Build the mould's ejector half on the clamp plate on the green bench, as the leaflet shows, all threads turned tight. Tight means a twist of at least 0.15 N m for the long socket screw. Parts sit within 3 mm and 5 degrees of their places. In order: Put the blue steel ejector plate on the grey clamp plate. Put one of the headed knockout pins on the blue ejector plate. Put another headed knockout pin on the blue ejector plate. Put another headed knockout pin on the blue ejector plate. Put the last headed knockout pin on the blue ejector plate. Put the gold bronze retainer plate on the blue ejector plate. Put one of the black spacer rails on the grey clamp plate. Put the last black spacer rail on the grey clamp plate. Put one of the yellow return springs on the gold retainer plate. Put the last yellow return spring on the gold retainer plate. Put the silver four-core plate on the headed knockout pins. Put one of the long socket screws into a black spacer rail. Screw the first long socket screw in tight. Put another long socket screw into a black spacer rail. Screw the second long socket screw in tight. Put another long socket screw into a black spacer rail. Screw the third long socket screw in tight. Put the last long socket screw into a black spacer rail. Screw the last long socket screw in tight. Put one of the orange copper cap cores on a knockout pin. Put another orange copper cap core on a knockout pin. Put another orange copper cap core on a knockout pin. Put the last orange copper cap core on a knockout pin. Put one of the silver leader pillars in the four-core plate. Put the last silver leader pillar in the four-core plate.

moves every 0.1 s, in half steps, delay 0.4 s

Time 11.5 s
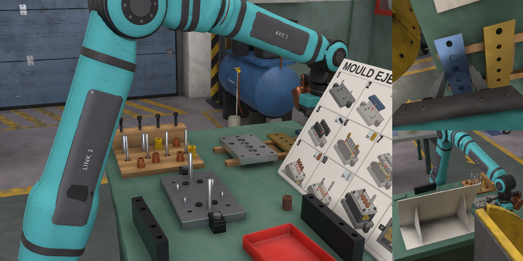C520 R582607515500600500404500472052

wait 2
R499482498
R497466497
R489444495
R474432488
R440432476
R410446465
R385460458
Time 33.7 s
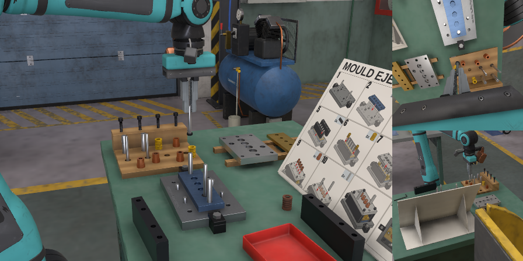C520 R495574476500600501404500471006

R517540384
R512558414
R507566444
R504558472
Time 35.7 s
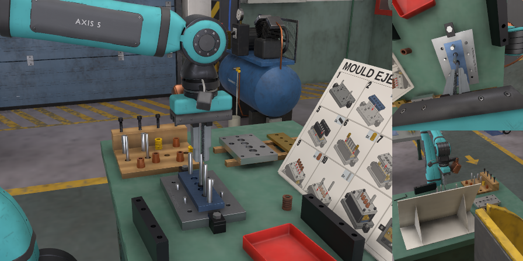C520 R501587438500600500404500471006

hold
hold
R498500499500500500513
hold
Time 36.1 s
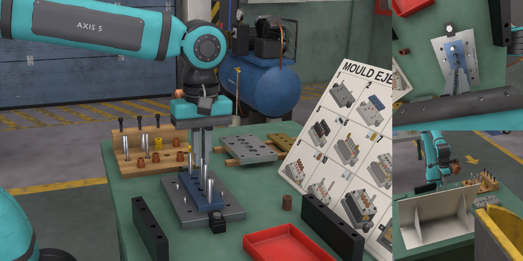C520 R501590438500600500404500471006

R498498499
hold
hold
hold
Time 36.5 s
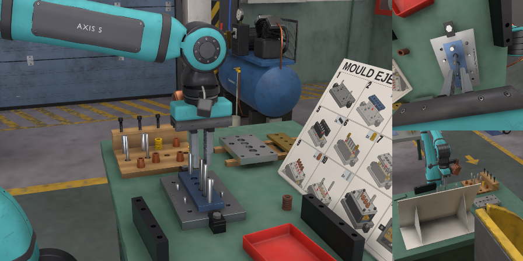C520 R501590438500600500404500471014

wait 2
R498486501
R497472503
R489450515
R478436531
R462436555
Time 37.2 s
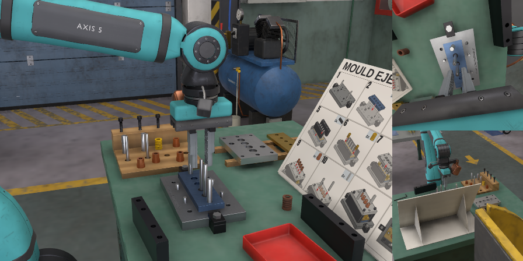C520 R501590438500600500404500471019

R448450576
R439472592
R434490599
R434506601
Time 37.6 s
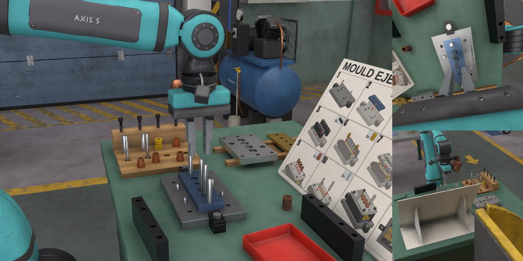C520 R500583441500600500404500471019

R434514601
R434520601
R434522601
R436524600
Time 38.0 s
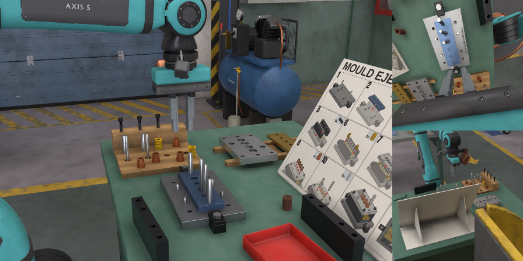C520 R492577453501600499404500471019

R439524592
R449526579
R459528561
R474528538
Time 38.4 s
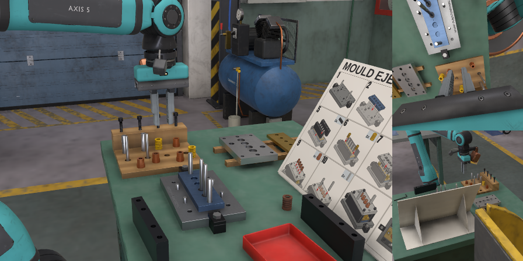C520 R479580473501600499404500471019

R485522521
R493514508
hold
hold
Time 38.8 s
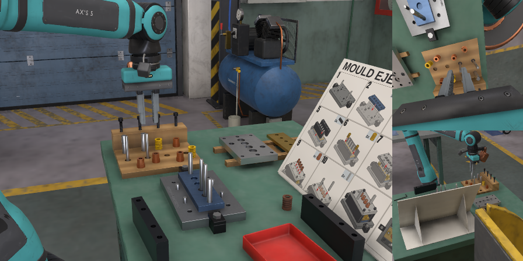C520 R470584487501600499404500471019

hold
R498508499
R498518499
R500530500
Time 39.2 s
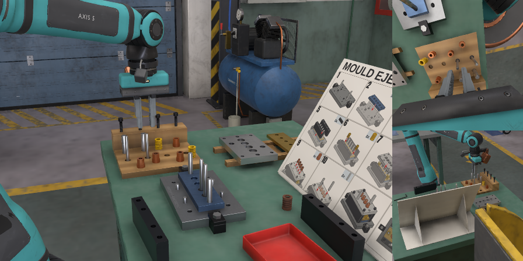C520 R468588490500600500404500471019

R500536500
R498532499
R498524499
R498512499
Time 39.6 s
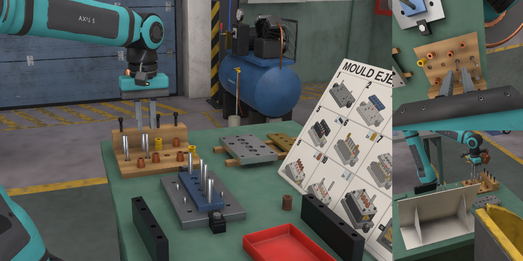C520 R468590490500600500404500471019

hold
hold
R498498499500500500481
hold
